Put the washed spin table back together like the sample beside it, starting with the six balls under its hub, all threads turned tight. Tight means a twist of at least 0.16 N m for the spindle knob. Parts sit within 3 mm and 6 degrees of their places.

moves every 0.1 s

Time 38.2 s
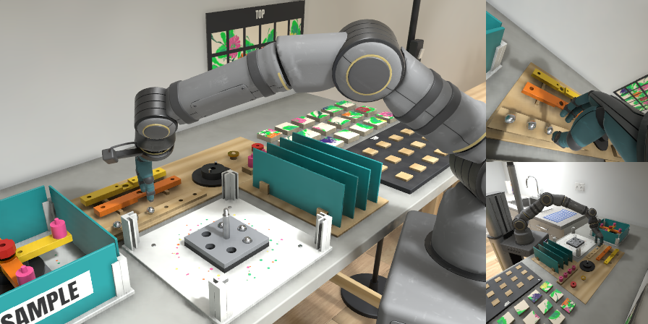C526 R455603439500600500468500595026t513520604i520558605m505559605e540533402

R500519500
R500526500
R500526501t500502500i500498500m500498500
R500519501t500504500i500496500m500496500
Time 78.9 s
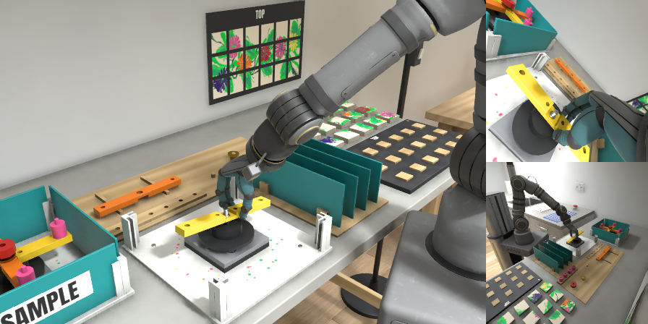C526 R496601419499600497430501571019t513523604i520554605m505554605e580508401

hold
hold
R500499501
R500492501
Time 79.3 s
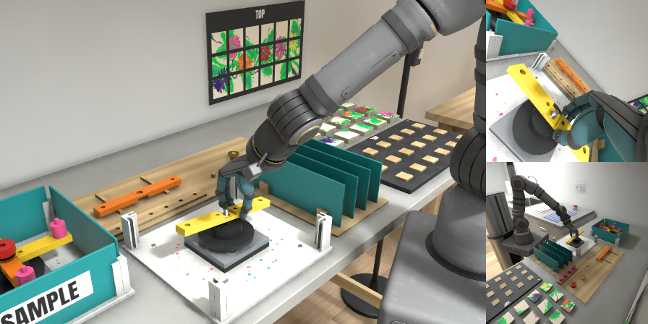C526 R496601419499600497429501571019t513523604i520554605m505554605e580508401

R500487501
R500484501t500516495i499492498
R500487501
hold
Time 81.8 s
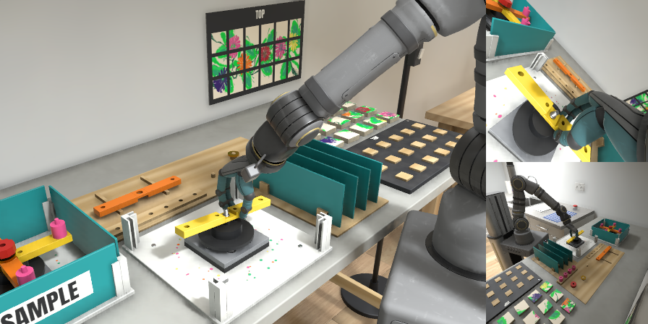C526 R496601418498600498431500573019t512523604i521554605m505554605e580508401

R500505501
hold
hold
R499498501
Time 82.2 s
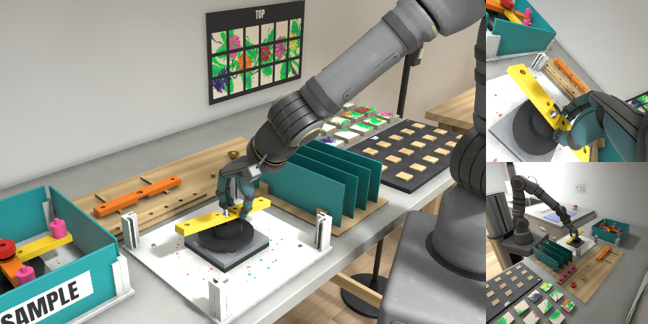C526 R496601418498600498431500572019t513523604i521554605m505554605e580508401

R499492501
R500487501
R500484501
R500486501
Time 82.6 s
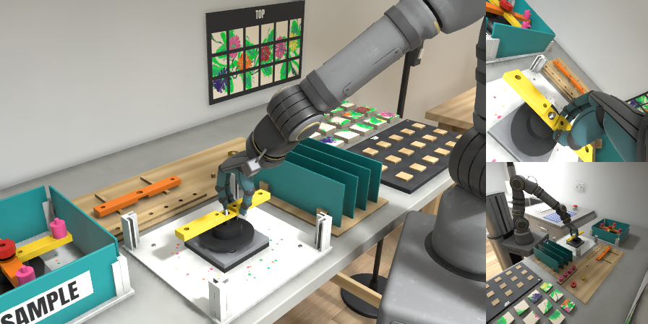C526 R496599418499600498431501572019t513523604i521554605m506554605e582507402

hold
hold
hold
hold
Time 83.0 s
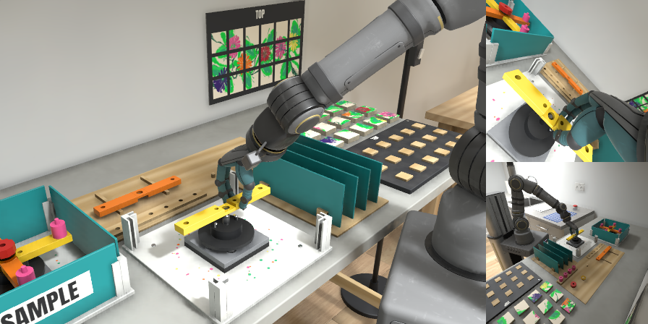C526 R496596419499600498431500572019t513523604i521554605m506554605e583507402

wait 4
R501498500501502500500
R501497500501503501500
R501496500502504501500
R501496500502505501500
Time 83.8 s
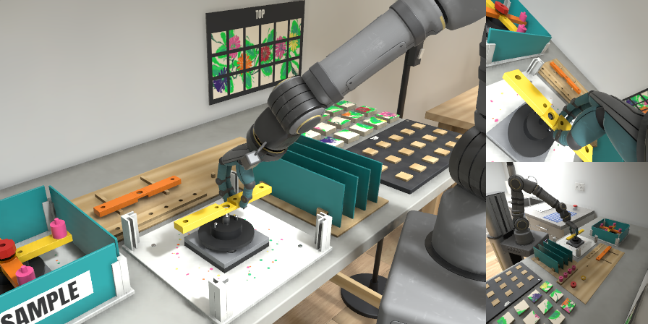C526 R496595418498600499433499574019t513523604i521554605m506554605e583507402

R500501500
R500507500t503516496
R500512500
R500514500
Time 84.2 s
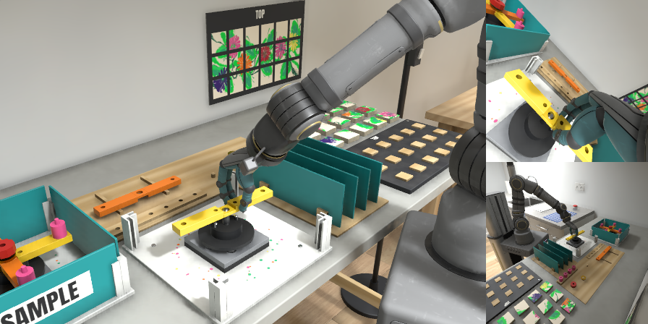C526 R496597418498600501435498576019t514523604i521554605m506554605e582507402

R500514501
R500513501500499500500
R499510501500498500500
R499506501500496500500
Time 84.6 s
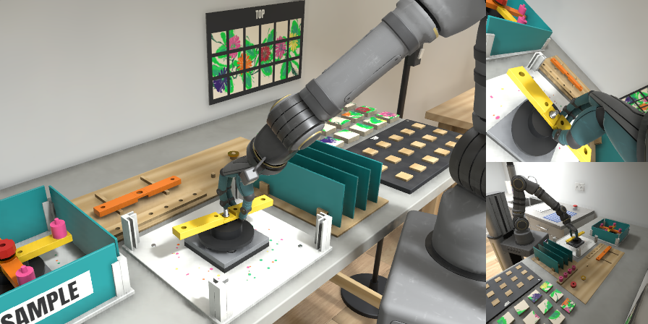C526 R496601418497600501434498575019t514523604i521554605m505554605e580508401

R499505501499495500500t500517495
R499506501500495500500
hold
R499505501500498499500
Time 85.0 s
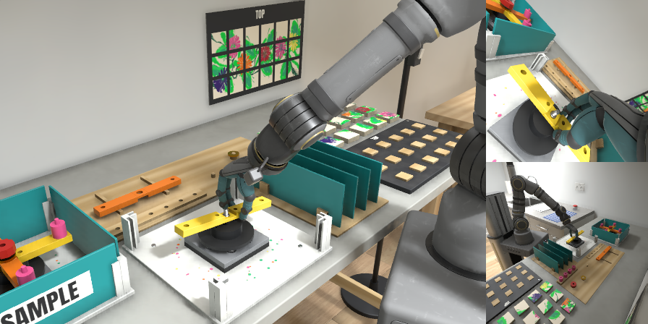C526 R496601418497600500431498572019t513523604i521554605m505554605e580508401

hold
hold
hold
hold
R500499501
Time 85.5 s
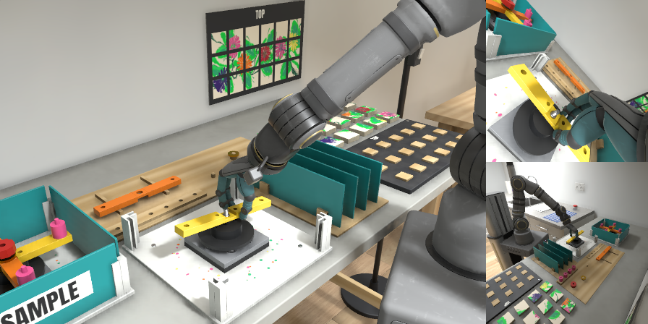C526 R496601418498600500430498572019t513523604i521554605m505554605e580508401

R500492501
R500487501
R500484501
R500487501
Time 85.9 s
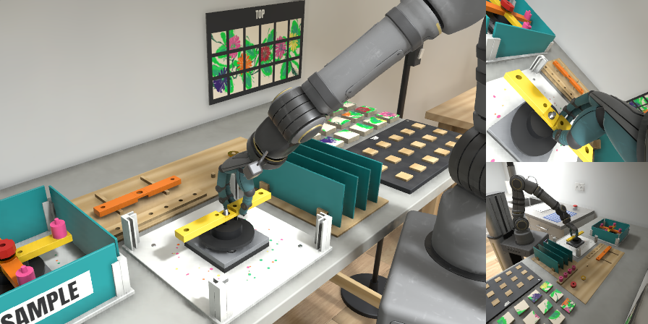C526 R496598418498600500430499572019t514523604i521554605m505554605e582507402

hold
hold
hold
hold
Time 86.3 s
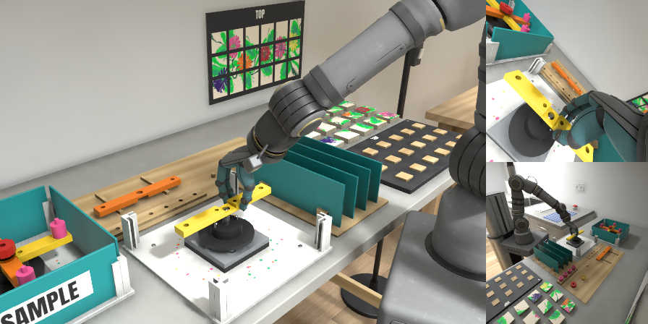C526 R496596418498600500430498572019t514523604i521554605m505554605e583507402

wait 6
R499500501
hold
hold
hold
hold
R500500500500502500500
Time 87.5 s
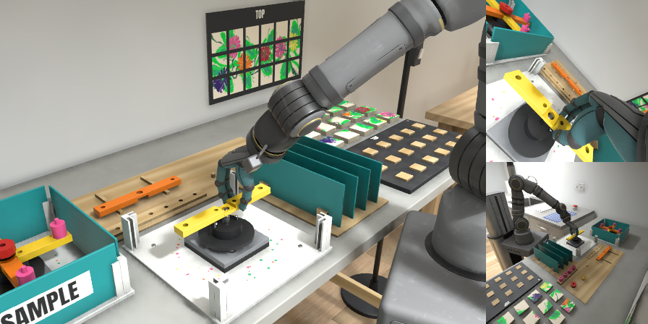C526 R496596419498600500430498572019t514523604i521554605m505554605e583507402

R500500500499505501500
R501500499499507501500
R501501500499508501500
R501501500499508500500
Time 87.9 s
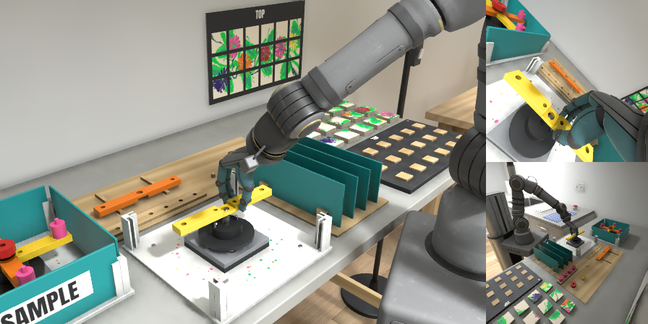C526 R496597418497600500435498576019t514523604i521554605m505554605e582507402

R501501500499508500500
R501501500499508500500
R501501500499507500500
R500505500499505500500
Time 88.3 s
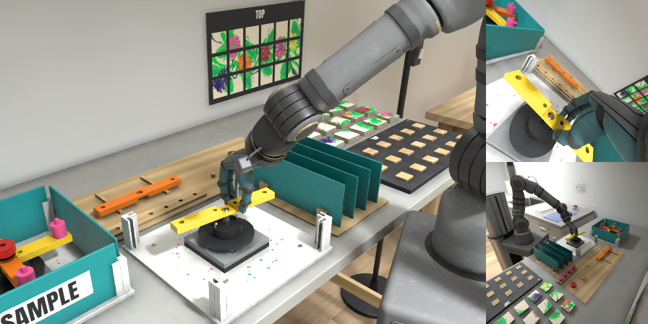C526 R496597418497600499441499581019t514523604i521554605m505554605e581508401

R500509500
R500512500
R500512501500499500500
R499510501500497500500
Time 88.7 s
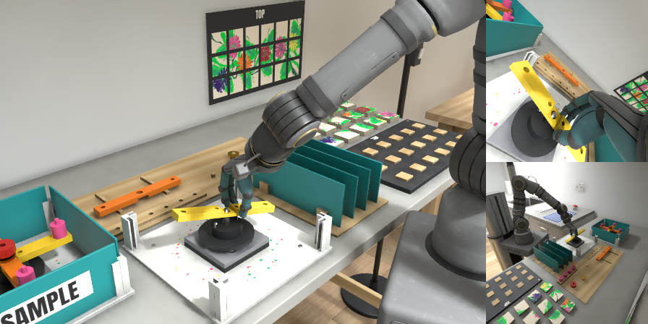C526 R497600418497600498443500582019t513523604i521554605m506554605e579508400

R499507501500496500500
R499503502500495500500
R499501502500494500500
R499501502500494500500
